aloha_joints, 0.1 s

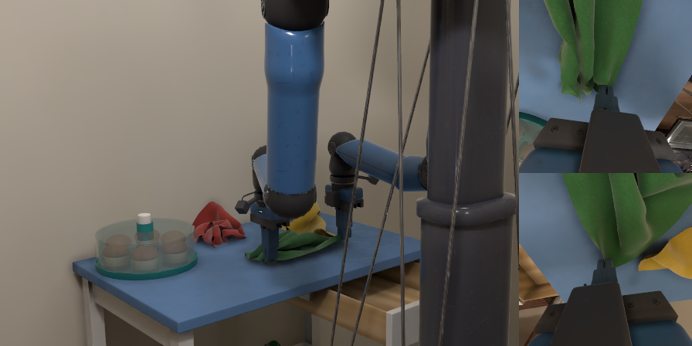R joints -1 3 97 0 -100 -89, 453 -208 853, -1 -1 -100, 100 0 -1, 2. L joints -27 8 89 0 -97 -63, 445 27 848, 0 0 -100, -100 0 0, 2. Torso joints 757. Base. Camera -984 1012 1401, 81 -55 -20, -56 -83 -3
[-0.477, 0.148, 1.552, 0.001, -1.693, -1.093, 0.02, -0.023, 0.050, 1.688, -0.007, -1.744, -1.552, 0.02, 0.757, 0.000, 0.000, 0.000]

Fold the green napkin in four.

[-0.478, 0.150, 1.562, 0.000, -1.709, -1.093, 0.03, -0.023, 0.050, 1.688, -0.007, -1.744, -1.551, 0.00, 0.757, 0.000, 0.000, 0.000]
